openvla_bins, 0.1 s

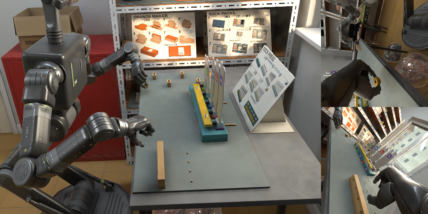R -52 112 1152, 43 67 61, 55 -73 41, 22, tips 15 21 124, 15 73 126, 6 43 74, -10 40 66, -22 39 59. L -85 -122 1783, 59 76 28, 21 -48 85, 13, tips 15 -26 124, 15 -65 125, 7 -44 68, -10 -41 60, -22 -40 54. Base. Camera 807, -4 -87 -48

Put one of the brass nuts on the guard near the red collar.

128 128 128 128 128 128 60 128 128 128 128 128 128 128 128 128 128 128 128 128 128 128 140 133 111 128 123 125 0 128 128 128 128 128 128 128 128 128 128 128 128 128 128 128 128 128 128
